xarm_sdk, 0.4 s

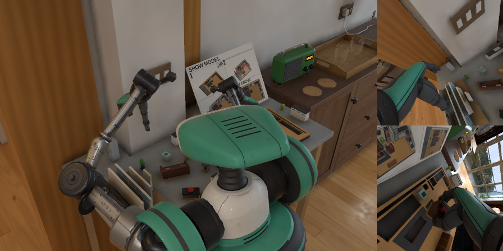R 494 -541 85, -35 6 -93, 12 -99 -10, 37, tips 15 20 124, 23 72 125, 6 72 125, -10 43 56, -22 42 51. L 520 -12 325, 0 0 -100, -100 0 0, 96, tips 15 12 123, 24 -105 124, 6 -106 125, -10 -40 66, -21 -39 60. Base. Camera -402 514 1070, 63 -51 -59, -64 -77 -1
right.set_servo_cartesian([494.5, -541.3, 85.0, -173.8, 20.0, 8.8])
right.set_gripper_position(329)
right.move_thumb(15.1, 19.5, 124.2)
right.move_index(23.4, 71.8, 125.4)
right.move_middle(6.3, 71.7, 125.4)
right.move_ring(-9.7, 43.3, 55.6)
right.move_little(-22.1, 42.0, 50.7)
left.set_servo_cartesian([519.5, -11.5, 324.8, 179.8, 0.2, -90.1])
left.set_gripper_position(850)
left.move_thumb(15.1, 12.3, 123.0)
left.move_index(24.0, -105.5, 124.3)
left.move_middle(5.9, -106.2, 125.3)
left.move_ring(-9.9, -40.3, 66.0)
left.move_little(-21.3, -38.7, 59.6)
base.move(0.0, 0.0, 0.0)

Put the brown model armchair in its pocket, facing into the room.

right.set_servo_cartesian([482.7, -567.3, 64.5, -173.1, 20.7, -2.8])
right.set_gripper_position(197)
right.move_thumb(15.9, 33.4, 121.6)
right.move_index(22.7, 64.4, 124.1)
right.move_middle(6.1, 64.1, 123.3)
right.move_ring(-9.8, 43.5, 55.5)
right.move_little(-21.8, 42.0, 50.6)
left.set_servo_cartesian([519.6, -11.4, 324.7, 179.8, 0.2, -90.1])
left.move_thumb(15.1, 12.0, 123.1)
left.move_index(23.6, -105.6, 124.3)
left.move_middle(5.5, -106.3, 125.3)
left.move_ring(-10.0, -40.1, 66.4)
left.move_little(-21.1, -38.7, 59.4)
